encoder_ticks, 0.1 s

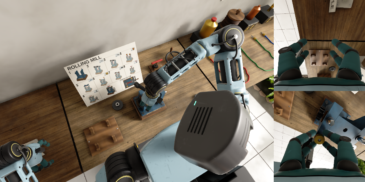R joints 121 18 -99 124 116 -75 161, 281 5 231, 0 0 -100, 49 -87 0, 15, tips 19 -15 131, 19 16 131, -19 16 131, -19 -16 131. L joints -48 60 71 115 -101 115 -3, 268 533 201, 0 0 -100, 100 1 0, 61, tips 19 39 131, 19 -39 131, -19 -39 131, -19 39 131. Torso joints 713. Base. Camera 104 183 915, 35 -21 -91, -44 -90 4
3428,2255,919,3455,3364,1193,3876,15,19,-15,131,19,16,131,-19,16,131,-19,-16,131,1506,2728,2857,3362,900,3360,2012,61,19,39,131,19,-39,131,-19,-39,131,-19,39,131,713,0,0,2048

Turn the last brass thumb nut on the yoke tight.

3399,2259,942,3453,3348,1168,3674,15,19,-15,131,19,16,131,-19,15,131,-19,-15,132,1507,2729,2857,3361,900,3360,2012,62,19,39,131,19,-39,131,-19,-38,130,-19,39,131,713,0,0,2048
